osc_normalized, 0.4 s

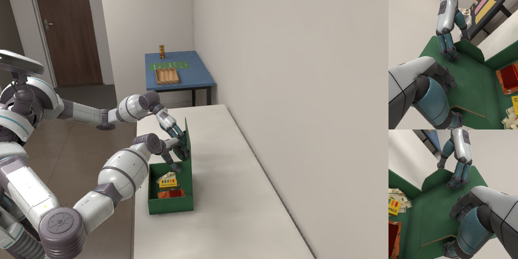R 733 -102 244, 49 3 -87, 42 87 26, 61, tips 21 16 153, 34 98 155, 9 98 155. L 741 94 246, 46 -7 -88, -35 90 -26, 61, tips 20 -17 153, 33 -98 155, 9 -98 154. Base. Camera 636 -1301 1041, 12 88 -47, 99 -15 -3

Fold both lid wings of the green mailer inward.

[-0.024, -0.396, 0.074, 0.026, 0.106, 0.227, 0.02, 0.000, 0.000, 0.000, 0.000, 0.000, 0.000, 0.000, 0.000, 0.000, 0.008, 0.391, 0.078, -0.028, 0.109, -0.239, 0.02, 0.000, 0.000, 0.000, 0.000, 0.000, 0.000, 0.000, 0.000, 0.000, 0.000, 0.000, 0.000]
